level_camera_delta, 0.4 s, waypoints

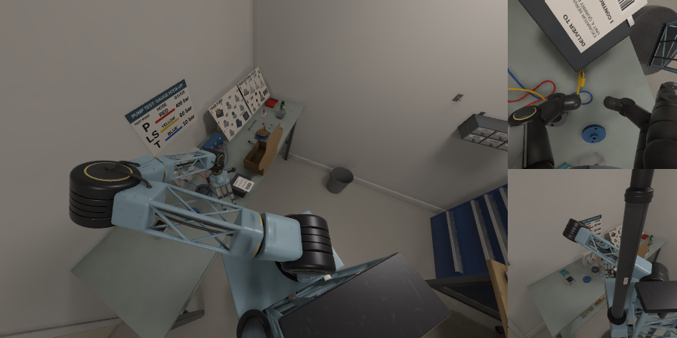R -188 888 507, 2 100 -7, 44 -7 -89, 36, tips 0 -30 158, 30 119 162, 0 29 160, -30 125 157. Base. Camera 987, 0 80 60, 100 0 0

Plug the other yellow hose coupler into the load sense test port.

R490514518498522506500t500500500i500506494m500500500r500500500 B500500500
